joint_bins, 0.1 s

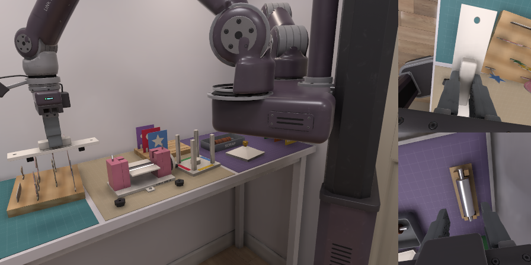R joints 57 54 22 60 1 43 -33, 337 -608 120, 0 0 -100, -41 -91 0, 51. L joints 19 34 22 83 0 40 -134, 483 336 207, 1 0 -100, 91 -41 1, 19. Torso joints 803. Base. Camera -137 676 388, 50 -82 -27, -86 -51 -3

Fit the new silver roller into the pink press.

129 132 129 126 128 124 125 127 128 128 128 128 128 128 128 1 128 128 128 128
